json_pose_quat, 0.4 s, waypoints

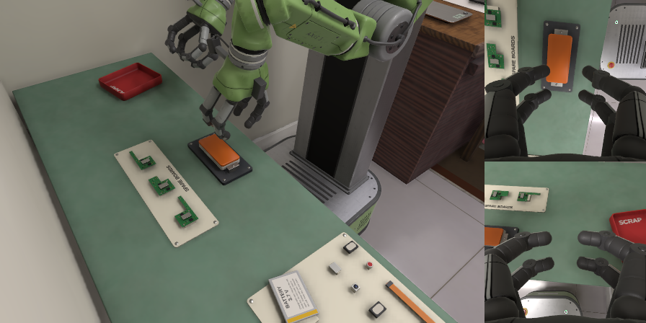R 402 -135 126, 72 1 -69, 1 -100 0, 29, tips 18 -22 131, 18 22 131, -18 22 131, -18 -23 131. L 445 99 105, 1 -24 -97, -100 2 -1, 40, tips 18 29 145, 18 -27 145, -18 -27 145, -18 27 145. Base. Camera 782 510 503, -48 -54 -69, -76 66 1
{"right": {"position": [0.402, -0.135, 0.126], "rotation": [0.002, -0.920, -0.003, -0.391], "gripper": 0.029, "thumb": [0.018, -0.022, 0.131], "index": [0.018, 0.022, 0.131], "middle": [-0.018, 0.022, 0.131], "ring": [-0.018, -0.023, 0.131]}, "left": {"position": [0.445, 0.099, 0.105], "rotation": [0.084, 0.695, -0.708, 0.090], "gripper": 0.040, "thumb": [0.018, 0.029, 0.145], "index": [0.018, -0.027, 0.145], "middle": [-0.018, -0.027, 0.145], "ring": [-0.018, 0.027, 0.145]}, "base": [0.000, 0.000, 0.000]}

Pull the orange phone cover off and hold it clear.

{"right": {"gripper": 0.024, "thumb": [0.018, -0.022, 0.130], "index": [0.018, 0.019, 0.130], "middle": [-0.018, 0.019, 0.130], "ring": [-0.018, -0.020, 0.130]}, "left": {"position": [0.443, 0.075, 0.072], "rotation": [0.007, 0.673, -0.739, 0.009], "gripper": 0.050, "thumb": [0.018, 0.033, 0.147], "index": [0.018, -0.033, 0.147], "middle": [-0.018, -0.033, 0.147], "ring": [-0.018, 0.033, 0.147]}}
